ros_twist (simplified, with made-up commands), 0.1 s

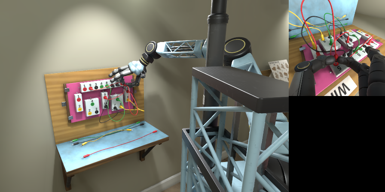R -368 799 1063, -66 15 -74, -73 -38 57, 4, tips 0 -17 159, 30 94 176, 0 10 161, -30 94 176. Base. Camera -343 -390 1342, 8 95 -29, 100 -9 -1

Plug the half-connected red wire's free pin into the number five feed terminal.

twist: {linear: {x: -0.010, y: 0.017, z: 0.000}, angular: {x: 0.00, y: 0.00, z: 0.00}}
gripper: {position: 0.000}
thumb: {thumb_x: 0.000, thumb_y: -0.025, thumb_z: 0.020}
index: {index_x: 0.000, index_y: -0.010, index_z: 0.001}
middle: {middle_x: 0.000, middle_y: 0.040, middle_z: 0.035}
ring: {ring_x: 0.000, ring_y: -0.010, ring_z: 0.001}
cmd_vel: {linear: {x: 0.000, y: 0.000}, angular: {z: 0.00}}
